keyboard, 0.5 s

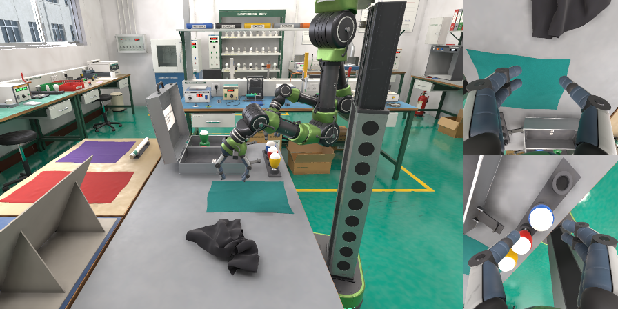R 214 488 1425, 0 100 -1, 75 0 67, 67, tips 0 -43 146, 12 42 147, -12 42 147. L 4 471 917, -2 100 0, -100 -2 3, 60, tips 0 39 146, 12 -38 147, -12 -38 147. Base. Camera 634, 0 39 92, 100 1 0

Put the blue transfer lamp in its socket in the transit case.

R> a1 f50
